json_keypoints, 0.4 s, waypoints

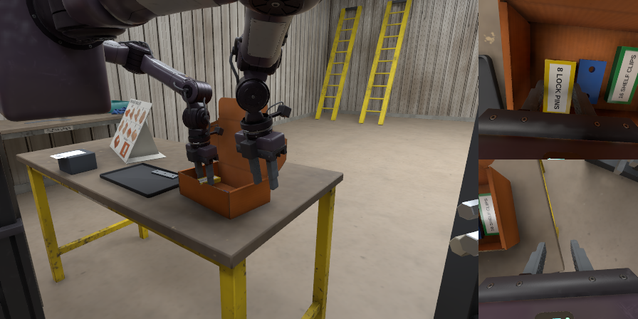R 390 -290 943, 21 0 -98, 1 -100 0, 40. L 440 21 853, 11 0 -99, 1 -100 0, 44. Base. Camera -81 -719 1181, 65 71 -28, 74 -68 -2
{"right": {"points": [365.2, -290.3, 1059.9, 389.9, -260.2, 942.5, 390.6, -320.1, 942.5]}, "left": {"points": [427.1, 21.3, 972.1, 439.9, -10.8, 852.8, 439.5, 53.3, 852.7]}, "base": [0.0, 0.0, 0.000]}

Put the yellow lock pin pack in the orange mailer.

{"right": {"points": [365.0, -291.0, 1059.5, 389.7, -260.7, 942.1, 390.3, -320.6, 942.1]}, "left": {"points": [426.6, 21.9, 937.8, 439.8, -5.6, 818.6, 439.6, 48.6, 818.4]}}
